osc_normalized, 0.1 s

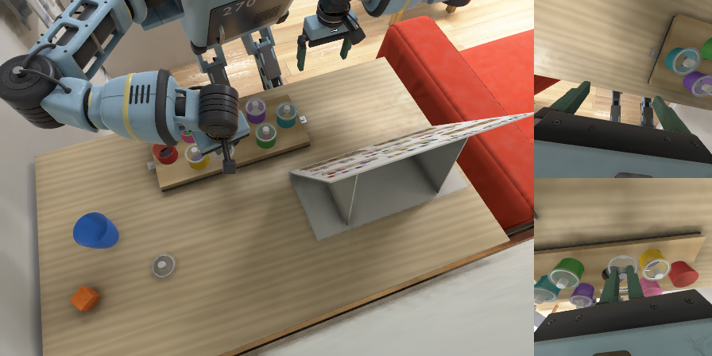R 405 -250 94, -24 0 -97, -2 -100 1, 15. L 319 79 141, -1 0 -100, -16 -99 0, 110. Base. Camera 784 -329 732, -37 19 -91, 48 88 -1

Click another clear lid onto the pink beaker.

[-0.119, -0.050, 0.039, 0.001, 0.002, -0.011, 1.00, 0.000, 0.000, 0.000, 0.000, 0.000, 0.000, -0.99, 0.000, 0.000, 0.000]
